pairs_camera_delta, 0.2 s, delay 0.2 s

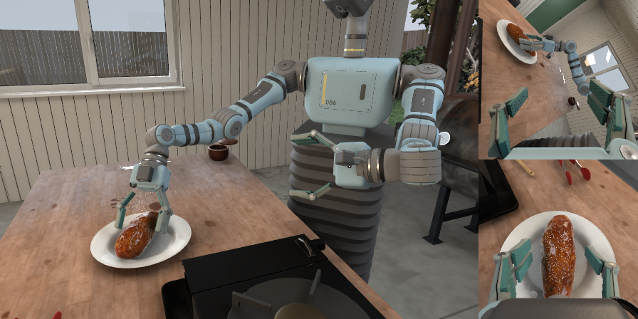R -233 156 738, -11 93 -36, -99 -6 15, 93. L 122 14 672, -81 2 59, 10 -98 17, 102. Camera 457, 0 -94 -35

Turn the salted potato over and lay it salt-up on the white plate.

R: position x=+7 y=-89 z=+8 rotation rx=-0.1 ry=-0.1 rz=-0.2 | L: position x=+0 y=+0 z=+0
